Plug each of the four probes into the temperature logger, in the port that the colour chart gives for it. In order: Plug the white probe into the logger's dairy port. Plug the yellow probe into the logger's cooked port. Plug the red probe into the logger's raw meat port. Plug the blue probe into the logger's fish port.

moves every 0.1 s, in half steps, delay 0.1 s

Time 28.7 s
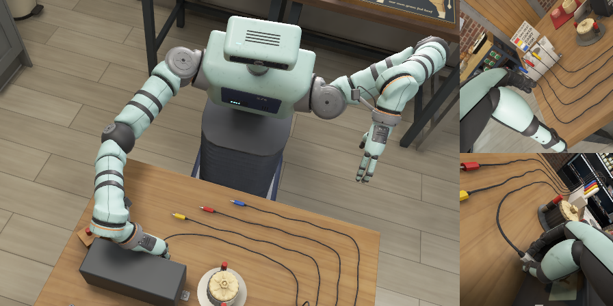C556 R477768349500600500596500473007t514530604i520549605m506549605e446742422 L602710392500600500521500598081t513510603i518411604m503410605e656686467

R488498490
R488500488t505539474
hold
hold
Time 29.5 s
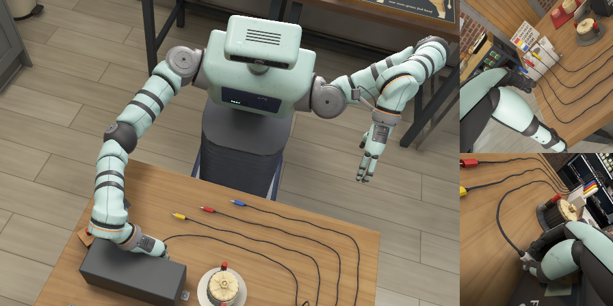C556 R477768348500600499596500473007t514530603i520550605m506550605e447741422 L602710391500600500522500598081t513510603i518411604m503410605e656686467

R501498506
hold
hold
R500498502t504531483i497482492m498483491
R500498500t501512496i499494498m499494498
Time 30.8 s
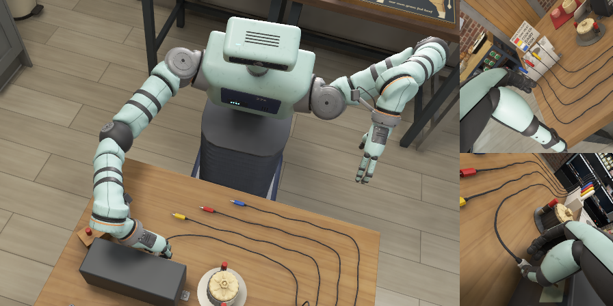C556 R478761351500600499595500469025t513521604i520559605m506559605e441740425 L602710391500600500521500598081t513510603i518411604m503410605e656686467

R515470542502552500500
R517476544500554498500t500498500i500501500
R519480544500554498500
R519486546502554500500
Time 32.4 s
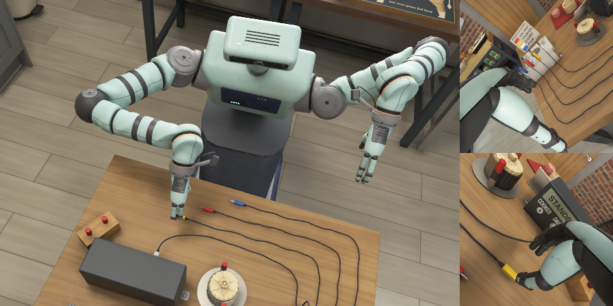C556 R492762381500600500474500403038t513514604i520565606m506564605e430724436 L602710391500600500521500598081t513510603i518411604m503410605e656686467

hold
R498522502t500503500i500496500m500497500
R498548502500502500500t500505500i500494500m500495500
R501554504i500494500
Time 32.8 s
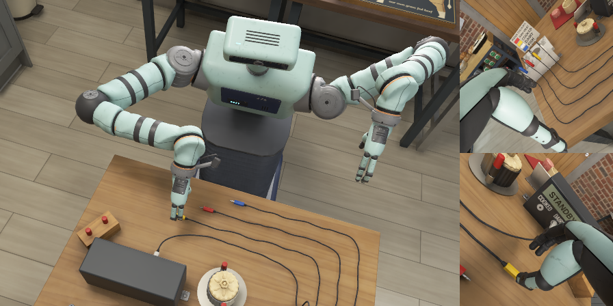C556 R492768381499600500473500404033t513516604i520562606m506562605e430727435 L602710392500600500521500598081t513510603i518411604m503410605e656686467

R501546504t500504500i500494500m500495500
R498530502t499504500i500494500m500495500
R498516502i500494500m500495500
R500506502t500504500i500494500m500495500
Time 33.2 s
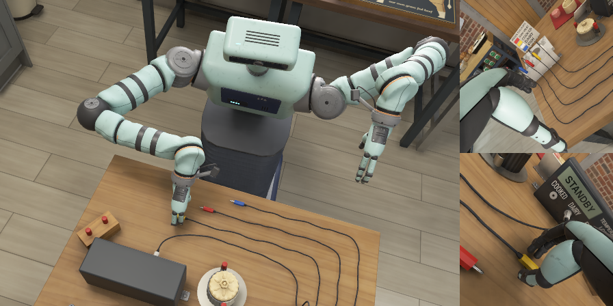C556 R492775381499600500473500404024t513520604i520555606m506557605e430732435 L602710391500600500521500598081t513510603i518411604m503410605e656686467

R500500502t500504500i500494500m500495500
Rt500504500i500493499m500495500
Rt500504500i500493499m500495500
Rt500504500i500493499m500495500
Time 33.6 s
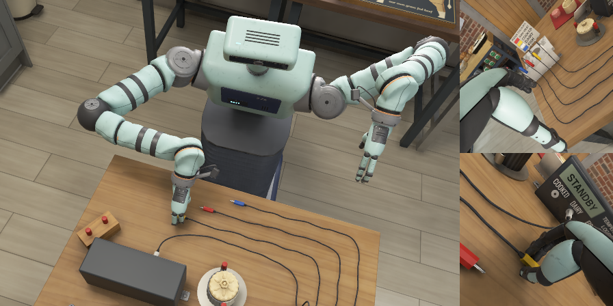C556 R492776381499600500473499404014t513524604i520549606m506551605e430732435 L602710391500600500521500598081t513510603i518411604m503410605e656686467

Rt500499500i500498500m500495500
Rt500501500i499499500m500499500
Rt502519494i497492497m499493496
Rt504535483i496484492m498486491
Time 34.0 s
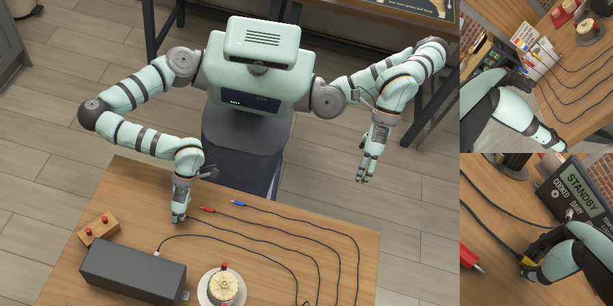C556 R492776381499600500473500404011t513523605i520547606m506548606e430732435 L602710391500600500521500598081t513510603i518411604m503410605e656686467

Rt507544473i495478488m498480487
Rt507541474i496477487
Rt507542474i497476487
hold
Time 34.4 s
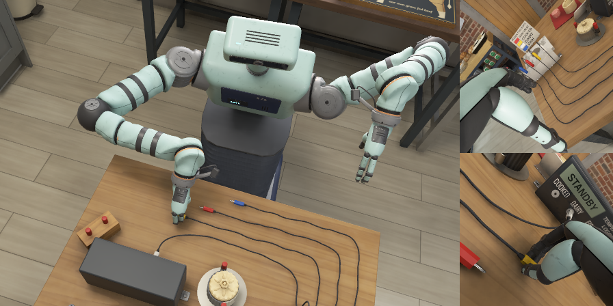C556 R491776381500600500473500404007t513527604i520546605m505547604e430732435 L602710391500600500522500598081t513510603i518411604m503410605e656686467

Ri495477487m498480487
R500496502
R502482500500496498500
R501468496500488498500
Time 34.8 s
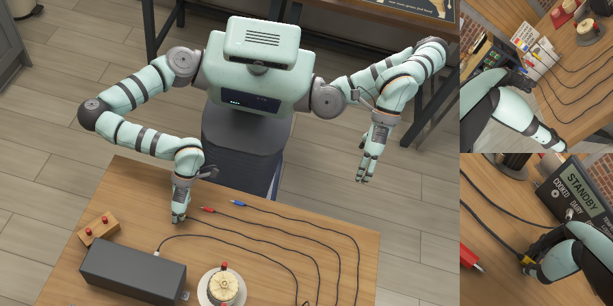C556 R492776381500600500473500404007t512527604i520546605m505547604e429732435 L602710391500600500521500598081t513510603i518411604m503410605e656686467

R501464492500470500500
R502466486500454500500
R503470479500450500500e490522512
R502476475500450500500
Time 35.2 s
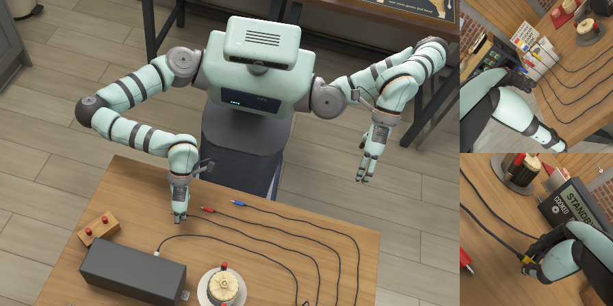C556 R492769378500600500499500400007t512527604i520546605m505547604e427733438 L602710392500600500521500598081t513510603i518411604m503410605e656686467

R502480473500448500500
R504484471498448500500
R505488469498448500500
R505490467500448500500
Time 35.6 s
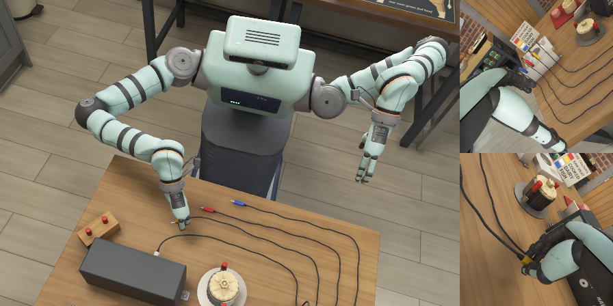C556 R493765371500600500538500407007t512527604i520546605m505547604e428737437 L602710391500600500522500598081t513510603i518411604m503410605e656686467

R503494467500448500500
R503496467498448500500
R503498467498448500500
R503502469498448500500
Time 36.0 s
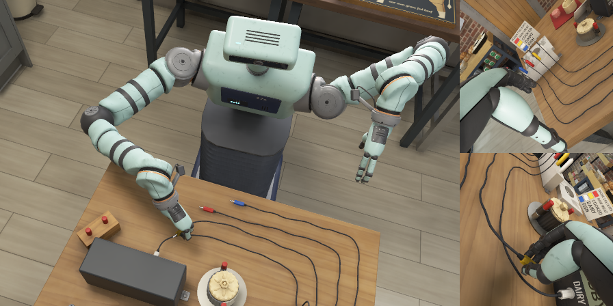C556 R494764362500600501574500433007t512527604i520546605m505547604e433741432 L602710391500600500521500598081t513510603i518411604m503410605e656686467

R502504471498448500500
R500506474498450500500
R499510478498464500500
R499512482498480502500
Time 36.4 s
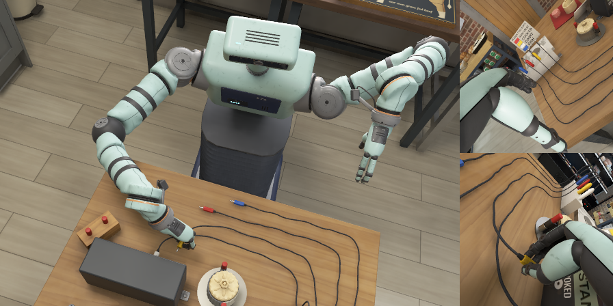C556 R494766356501600500592500461007t512527604i520546605m505547604e442743425 L602710391500600500521500598081t513510603i518411604m503410605e656686467

R498506490500490502500
hold
Rt507542473m498481488
R498496502498502500500
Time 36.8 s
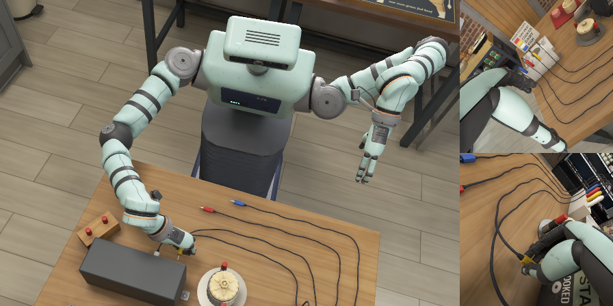C556 R494768354500600501595500468007t512527604i520546605m505547604e444743424 L602710391500600500521500598081t513510603i518411604m503410605e656686467

hold
hold
R496498488500504500500
R492498477500506500500
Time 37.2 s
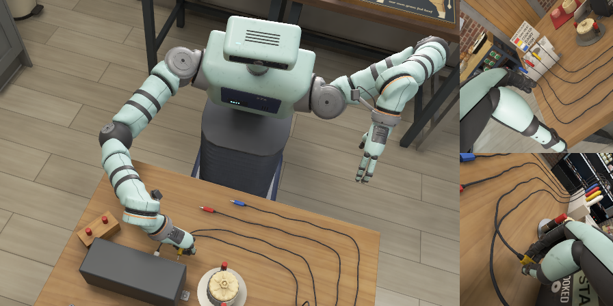C556 R494768353500600500594500466007t512527604i520546605m506547605e445742423 L602710391500600500521500598081t513510603i518411604m503410605e656686467

R493496479500504500500
R493496483
R496496486
R496496490
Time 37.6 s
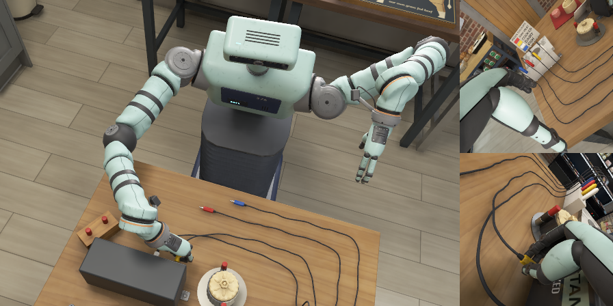C556 R493768348500600501593500464007t512527604i520546605m506547605e449741421 L602710391500600500521500598081t513510603i518411604m503410605e656686467

R497496494
R497496496
R498496498
hold
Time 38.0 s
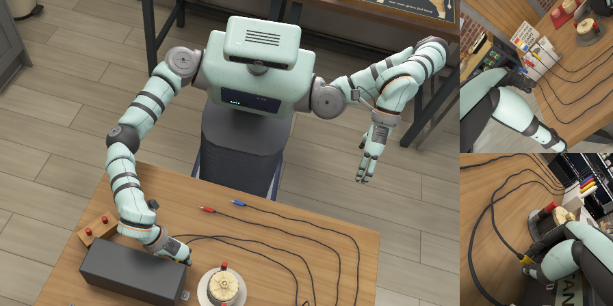C556 R492768346500600500593500464007t512527604i520546605m506547605e450741420 L602710392500600500521500598081t513510603i518411604m503410605e656686467

hold
R498498498
R495498495
R493498495
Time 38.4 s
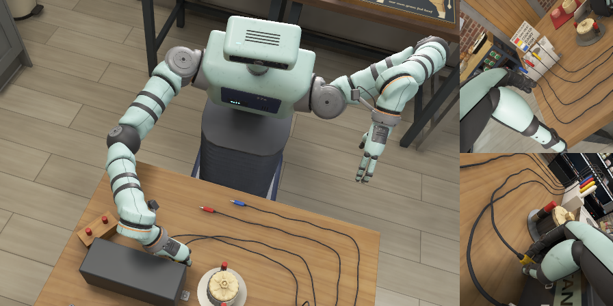C556 R492768346500600500593500464007t512527604i520546605m506547605e451740420 L602710392500600500521500598081t513510603i518411604m503410605e656686467

R493498495
R491498493
R491498491
R488500490
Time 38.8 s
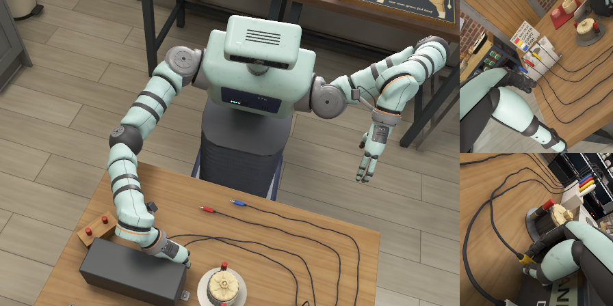C556 R491768345500600500593500464007t512527604i520546605m506547605e453740419 L602710392500600500521500598081t513510603i518411604m503410605e656686467

R488500490500502500500
Rm498479487
hold
hold
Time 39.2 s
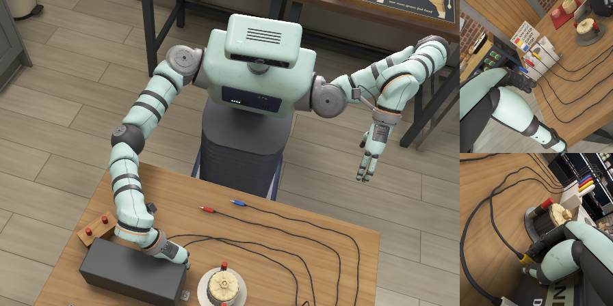C556 R491768344499600498594500465007t513528604i520546606m506548605e453740419 L602710392500600500521500598081t513510603i518411604m503410605e656686467

hold
R493500497
R498498500
R500498502
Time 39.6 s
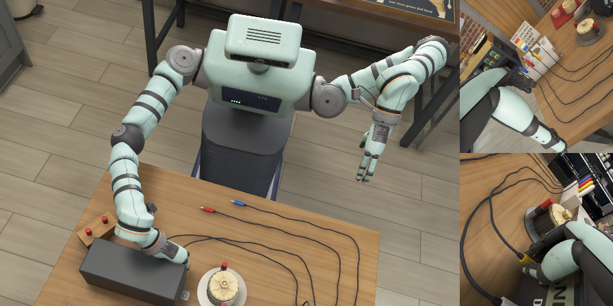C556 R491768344500600498594500465007t512528604i520546606m505547605e452740419 L602710392500600500522500598081t513510603i518411604m503410605e656686467

R501498504
hold
hold
R500498500t506534482i496482491m499484490
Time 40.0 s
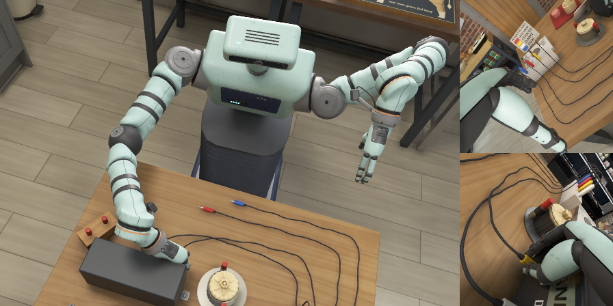C556 R491768344500600499593500464007t512527604i520546606m505547605e452740419 L602710391500600500522500598081t513510603i518411604m503410605e656686467

Rt502512496i499494497m500494497
Rt500499500i500501500m500501500
R500498500t500499500i500501500
R498496500t500499500i500502500m499502500
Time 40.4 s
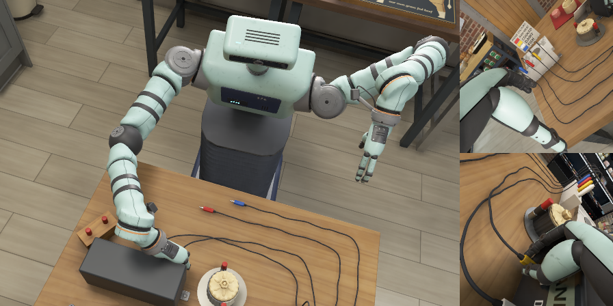C556 R491767344500600499593500464011t512525604i520548606m505549606e452740419 L602710392500600500521500598081t513510603i518411604m503410605e656686467

R498492502t500499500i500502500m500502500
R504476512t500496500i500507500m500506500
R508460525502504500500t501491500i500512500m500510500
R514456540502522500500t501489500i500515500m500513500
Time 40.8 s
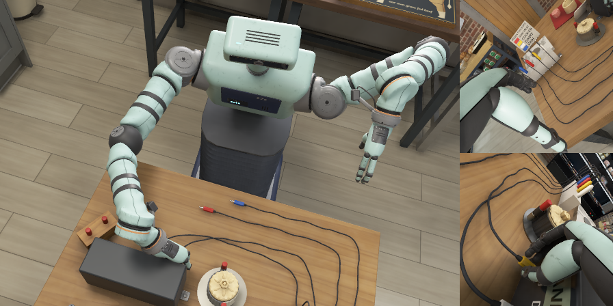C556 R492764345500600500593500463017t512523604i520552606m505553606e450738420 L602710391500600500521500598081t513510603i518411604m503410605e656686467

R520460548502540500500t501493500
R520466553500548500500
R525474557500552498500
R528482560500552498500
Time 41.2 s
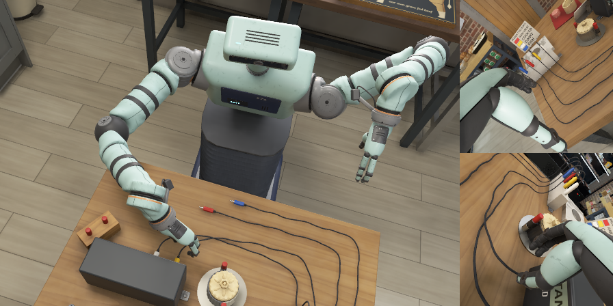C556 R496756356499600499578500437037t513514604i520565606m505564606e438735428 L602710392500600500522500598081t513510603i518411604m503410605e656686467

R530486562502550498500
R530490562502550498500
R530494562502552498500
R530500560502552500500
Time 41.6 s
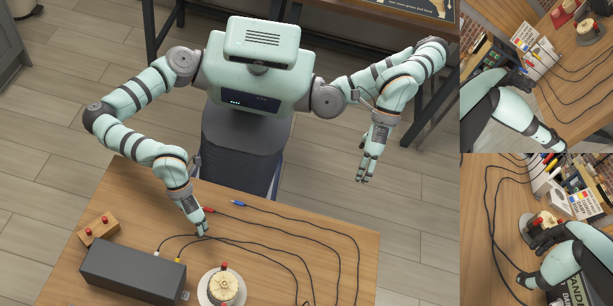C556 R504755371500600499543500410038t513514604i520565606m505564606e433727432 L602710391500600500521500598081t513510603i518411604m503410605e656686467

R529504556502552500500
R526508553502552498500
R524510547502552498500
R518514540500552500500
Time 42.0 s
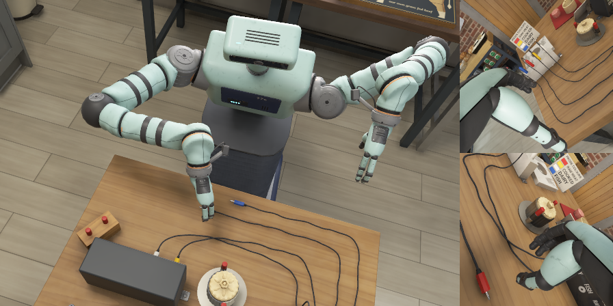C556 R509757381500600500509500400038t513514604i520565606m505564606e438718430 L602710391500600500521500598081t513510603i518411604m503410605e656686467

R515518532500548500500
R509518521500538500500
R504518512500524500500
R501510506502512500500
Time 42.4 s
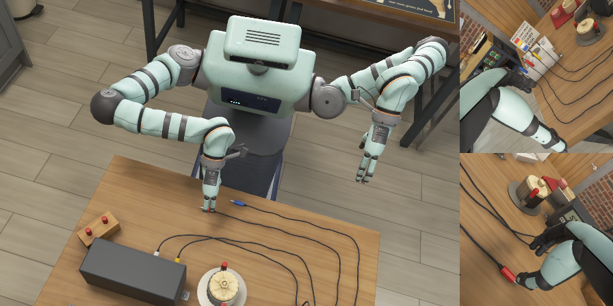C556 R512761387500600499477499403038t513514604i520565606m505564606e445712426 L602710391500600500521500598081t513510603i518411604m503410605e656686467

R501500504
hold
hold
R498524502t500503500i500496500m500497500
